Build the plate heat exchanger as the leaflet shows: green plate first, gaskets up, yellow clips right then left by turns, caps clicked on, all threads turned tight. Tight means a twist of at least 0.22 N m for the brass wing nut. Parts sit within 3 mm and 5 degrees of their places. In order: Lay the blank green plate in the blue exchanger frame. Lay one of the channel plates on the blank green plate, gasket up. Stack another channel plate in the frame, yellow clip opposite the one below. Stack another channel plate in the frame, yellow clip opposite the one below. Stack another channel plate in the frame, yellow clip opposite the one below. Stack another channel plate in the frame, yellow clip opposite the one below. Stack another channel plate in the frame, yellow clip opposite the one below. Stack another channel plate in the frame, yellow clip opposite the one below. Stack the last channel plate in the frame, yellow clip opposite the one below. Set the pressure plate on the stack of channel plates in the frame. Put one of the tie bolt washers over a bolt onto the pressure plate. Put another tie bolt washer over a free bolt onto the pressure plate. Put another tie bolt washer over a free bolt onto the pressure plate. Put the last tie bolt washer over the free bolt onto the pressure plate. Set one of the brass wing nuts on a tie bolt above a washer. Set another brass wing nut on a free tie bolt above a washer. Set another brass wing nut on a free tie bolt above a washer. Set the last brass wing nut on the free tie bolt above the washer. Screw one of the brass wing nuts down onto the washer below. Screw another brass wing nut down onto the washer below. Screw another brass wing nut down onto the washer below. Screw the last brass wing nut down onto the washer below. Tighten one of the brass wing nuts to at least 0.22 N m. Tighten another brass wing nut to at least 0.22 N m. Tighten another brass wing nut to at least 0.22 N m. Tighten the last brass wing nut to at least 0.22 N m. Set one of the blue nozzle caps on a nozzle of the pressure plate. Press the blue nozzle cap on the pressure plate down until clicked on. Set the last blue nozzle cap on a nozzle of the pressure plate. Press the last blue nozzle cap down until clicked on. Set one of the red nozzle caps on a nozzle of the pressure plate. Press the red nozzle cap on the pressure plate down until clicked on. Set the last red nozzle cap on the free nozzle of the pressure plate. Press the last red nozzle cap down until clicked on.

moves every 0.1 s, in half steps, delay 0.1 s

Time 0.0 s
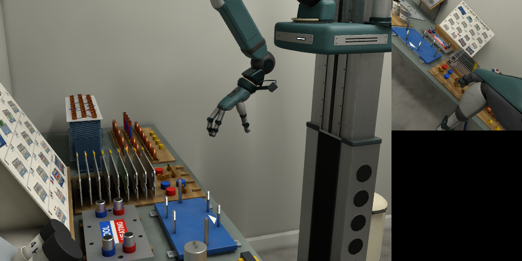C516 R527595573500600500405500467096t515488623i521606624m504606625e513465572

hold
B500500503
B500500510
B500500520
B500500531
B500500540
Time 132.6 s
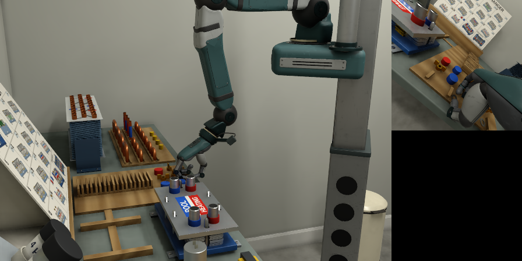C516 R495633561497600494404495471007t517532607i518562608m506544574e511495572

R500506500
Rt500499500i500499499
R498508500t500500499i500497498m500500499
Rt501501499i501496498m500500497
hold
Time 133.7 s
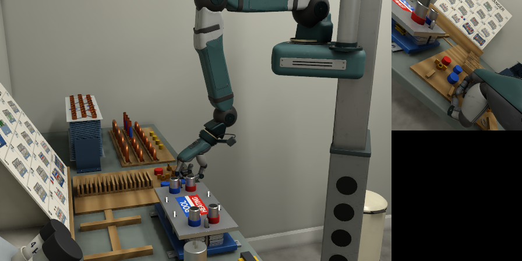C516 R495633561497600494404495471003t518534606i519559608m506544568e511495572

R508410466500490500500
R512406437500482500500t500503499m500501498
R519414411500476500500i500496499
R522422392500472500500
R523430386500472498500t500504498
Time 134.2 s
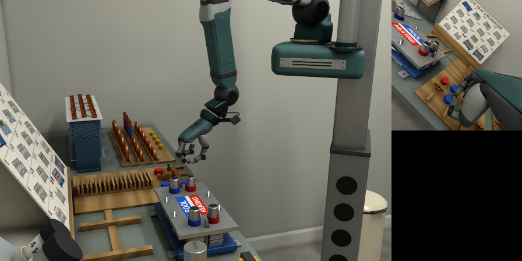C516 R497613550497600494408495460003t518533606i518558608m506544565e519474565

R525450379500472498500
R528470370500470498500
R529488364500470500500
R529500368500472500500
R526526393500480500500
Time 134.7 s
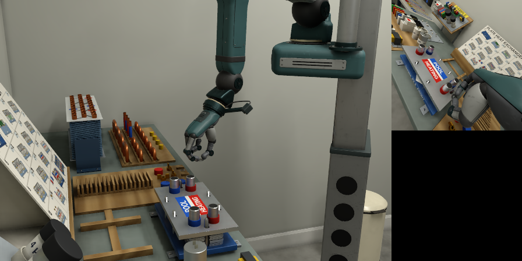C516 R503602519499600494421496438003t518534606i518558608m506545565e534464552

R520550425498486498500
R511558461
R505546485
R502524498
Rt500502499i501497498
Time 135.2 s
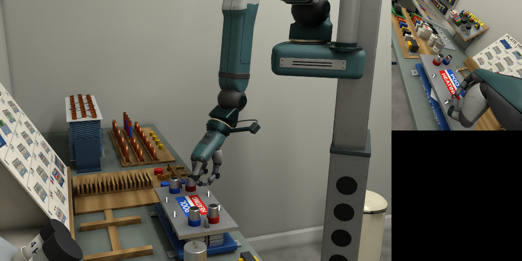C516 R506612502500600494429496430003t518534606i518558608m506545565e536474542

R500500502500500500500m500500501
Rm500499502
R500502502m500499503
R500508500i500498499
R500514500
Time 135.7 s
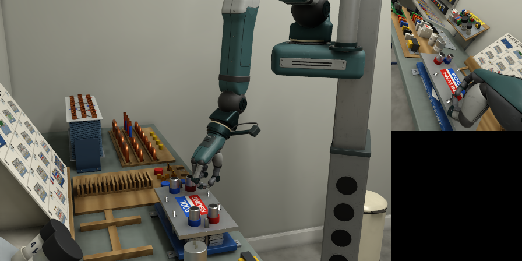C516 R507613502500600494429496430003t518533606i519558608m506544567e536475541

R500518500
R500518502
R500520502
R500520500t500501499
R500514500i500499500
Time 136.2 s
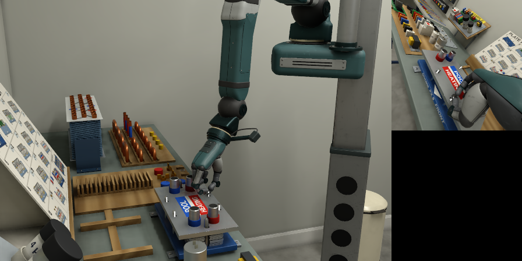C516 R507617502500600494429496430003t518534606i518558608m506544568e535479541

Rt500499500i500501500
Rt500496502i500503500
hold
Rt500499500i499503500m500500501
hold
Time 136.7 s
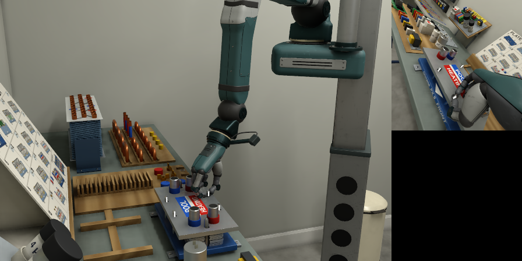C516 R506619502500600494429496430006t517532607i518561608m506544568e535481540

R500500500t500499499i500502500m500500501
R500484500
R498464500t500499500m500500501
R499430504m500500503
R497410515500502500500m500500504
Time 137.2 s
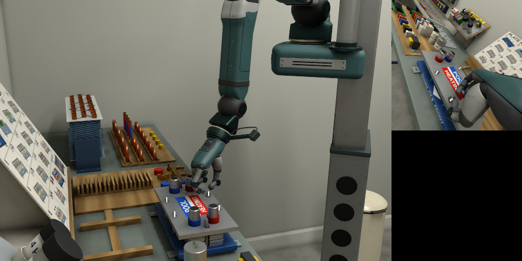C516 R506614502500600494429496430008t518531606i518563608m506544569e536478541

R482428554500508502500m500500504
R466464600502516502500
R457492626502522502500
R456506631502524502500m500500501
R458522628503526504500
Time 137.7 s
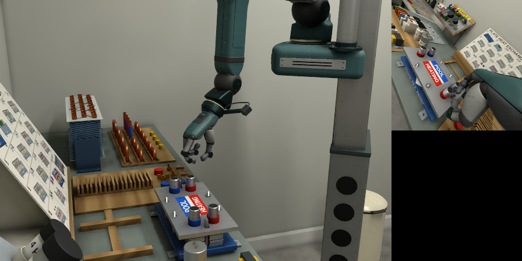C516 R500602522498600495421495439008t518531606i518563608m506543574e533464552

R457540626505526503500
R458558620505524503500
R459568614505524503500
R465574603504522501500
R472574587502520502500
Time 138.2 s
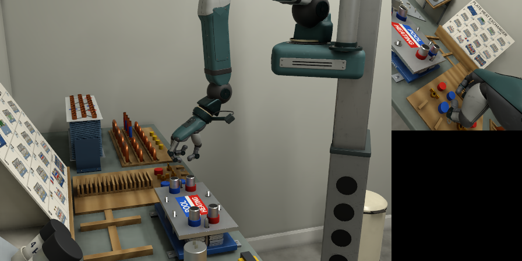C516 R490615552495600499410495458008t518531606i518563608m506543574e518474566

R480562555502512502500
R491546526
R498524509
hold
hold
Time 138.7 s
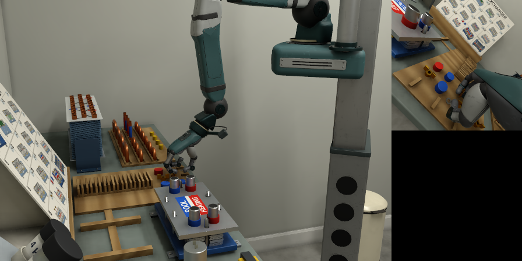C516 R487627561494600500407495464008t518531606i518563608m506543574e511487573

hold
R498510500
R498520500
R498528500
R498528498498502500500
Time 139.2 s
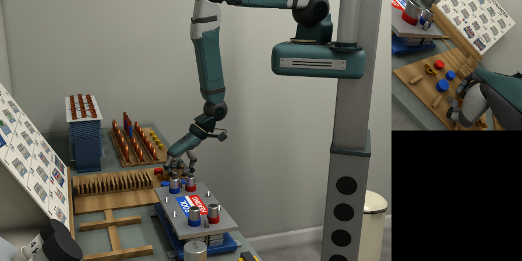C516 R487629561494600501407495464008t518531606i518563608m506543574e511489573

R500524498
R500518498t500505500i500494499
R500510500
R500506502i500495500
R498506500t500501501
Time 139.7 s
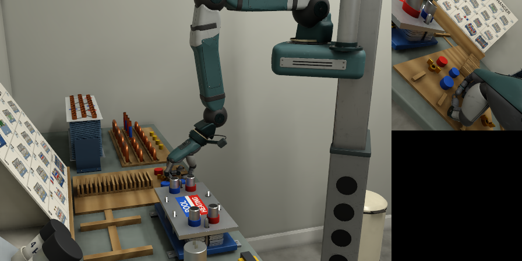C516 R487634561494600500406495465003t517534606i518559608m506543574e510495573

R498508500t500499500i500498499m500500499
Rt501501499i501497498m500500497
R500508502t500501499
Rt500502500i500496499m500500497
Ri500496499m500500497
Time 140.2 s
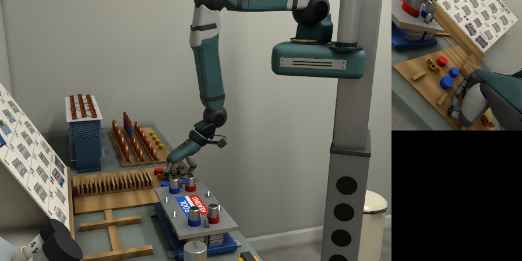C516 R487634561494600500406495465003t518534605i519559607m506543572e510495573

R500504500
R500490500m500500497
R500468498
R499436486500496500500t500503499i501496499m500500497
R500414467500492500500t500502499i500497499m500501498
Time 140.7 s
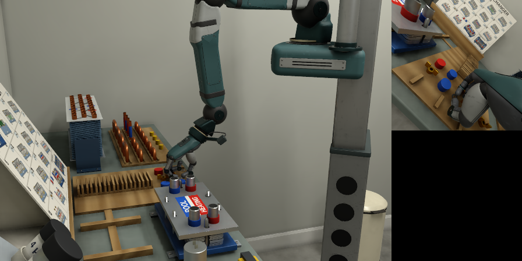C516 R487630561494600500406495465003t518533606i518558608m507543567e511492573

R500410435500486500500m500501499
R500420406500480500500m500500501
R501426390500476500500
R502432384500476498500m500500502
R501444380500478498500
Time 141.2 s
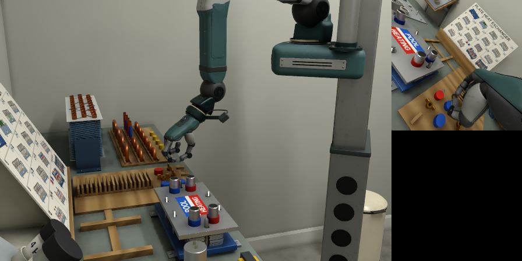C516 R486609541494600499413495451003t518533606i518558608m507544567e520472565

R500462374498478498500
R501480367498478498500
R502492363498478500500
R504498363500480500500
R504500363500480498500
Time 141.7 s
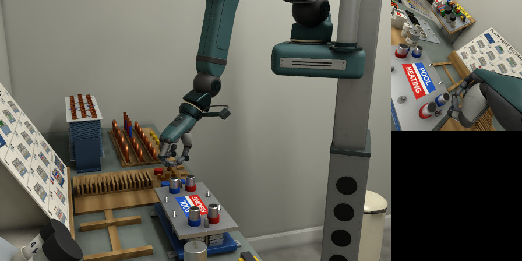C516 R486602508496600497424495435003t518533606i518558608m507544568e530467553

R502500363498482498500m500500499
R503506371498484500500t500503498i501496498
R503528398498488500500t500504498m500500498
R503550430498492500500m500500498
R501556465
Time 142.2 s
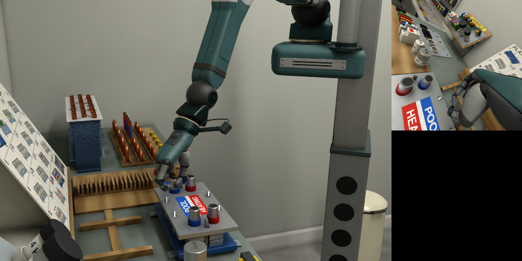C516 R486605478497600497434496425003t518534606i518558608m507544566e536478541

R500544488
R500524500
R500508502t500502499i500497499
Rm500500501
Rm500500502
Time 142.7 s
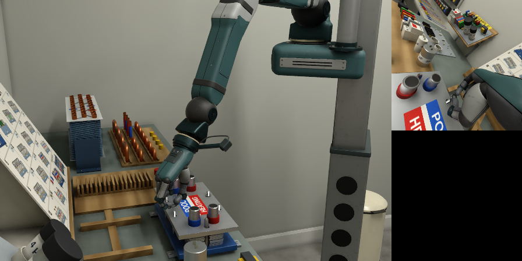C516 R486613475497600496434495425003t518533606i518558608m507544565e535488538

R500502502
R500508502
R500514500
R500518500
R500518500
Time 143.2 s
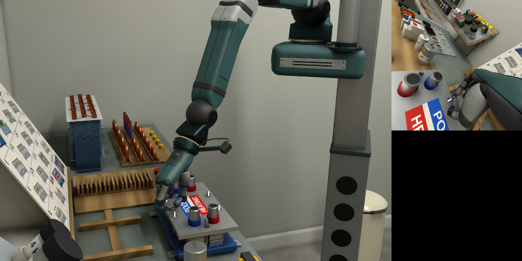C516 R486615475497600496434495425003t518533606i518558608m507544567e535489538

R500520500
R500520500m500500501
R500514500t500501500i500499500m500500501
Rt500499500i500501500m500500499
Rt500497500i500504500m500500499
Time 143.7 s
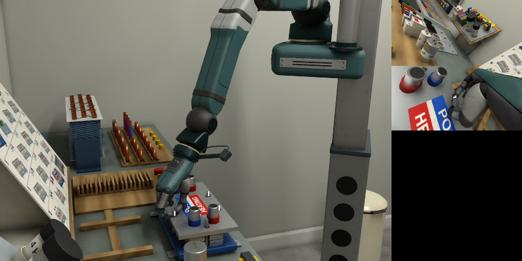C516 R486619475497600496434495425003t518533606i518558608m507544568e535494537

R500502500t500496500
Rt500497500
Ri499501500
R500498500
R500486500
R498468500i500501500m500500501
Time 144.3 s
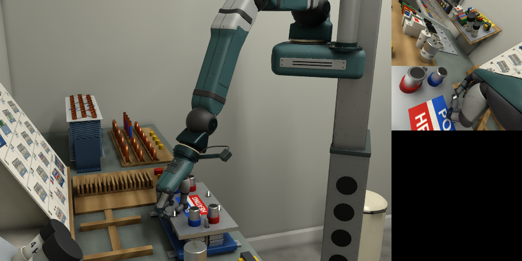C516 R486619475497600496434495425008t518530606i518561608m507544567e535494537

R498438502t500501500m500500504
R500416510t500502500m500500505
R503426546500506498500m500500505
R505454589500512498500m500500504
R506480617498516498500
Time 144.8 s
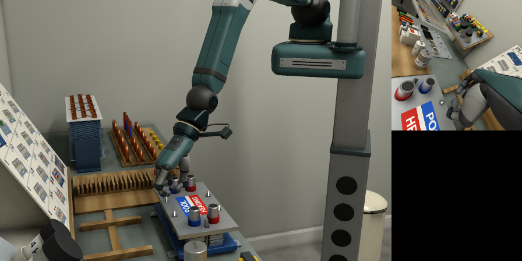C516 R486605478497600496433495426007t518531606i518562608m507544572e536479540

R506494627498518500500
R507500629498520498500
R507502631498522498500
R507502631498522500500
R507504631498524500500
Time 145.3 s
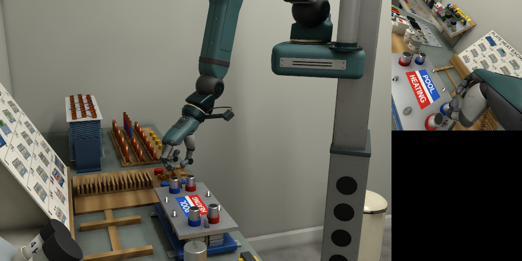C516 R488602509496600494422494438007t518532606i518563608m507544574e531468551

R505512631498526500500
R505522629498526500500
R505532629498528500500
R504538628498528500500
R504544626498530500500
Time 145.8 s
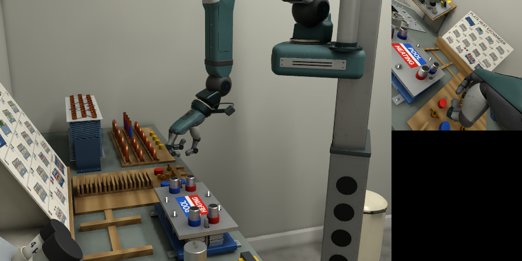C516 R490606541494600492410492457007t518532606i518563608m507544574e522468564

R504546626498532500500
R506544625498532500500
R508544623498532500500
R505548609498530502500
R503552587500524502500
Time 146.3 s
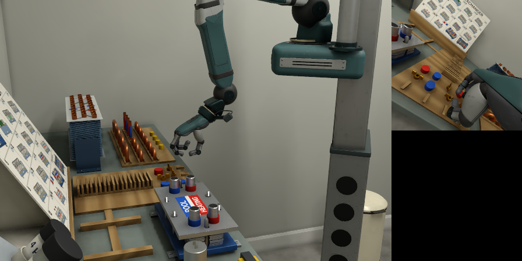C516 R492617572492599492402491484007t518532606i518563608m507544574e511480581

R502548553500514500500
R501538524
R502520508
hold
R498500502500500500500
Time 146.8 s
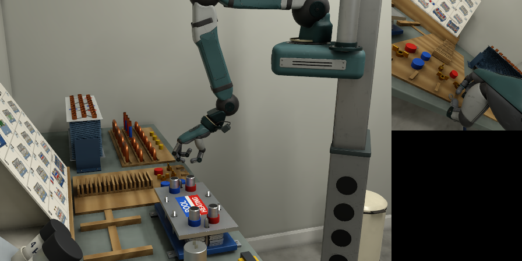C516 R493627584491599493401490495007t518532606i518563608m507544574e507492590

hold
hold
R500508500
R498520498
R498528498
